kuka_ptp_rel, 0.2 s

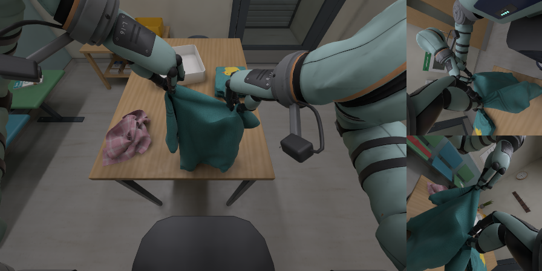R joints 73 38 -21 144 120 -144 97, 370 -67 1088, 26 -1 -96, 65 74 17, 0, tips 12 35 104, 18 45 105, 2 42 105. L joints 85 52 -25 128 131 -108 21, 375 64 1139, 42 0 -91, 16 98 7, 0, tips 15 -37 105, 19 -48 107, 4 -37 102. Torso joints 210. Base. Head 0 48. Camera 157 0 1317, 54 0 -84, 0 -100 0

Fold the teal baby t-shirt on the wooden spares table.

R: PTP_REL {A1 -3.09, A2 -6.07, A3 2.06, A4 -0.08, A5 8.46, A6 -16.73, A7 12.81}
L: PTP_REL {A1 -2.41, A2 -0.80, A3 -0.20, A4 0.43, A5 -2.24, A6 0.17, A7 -1.12}
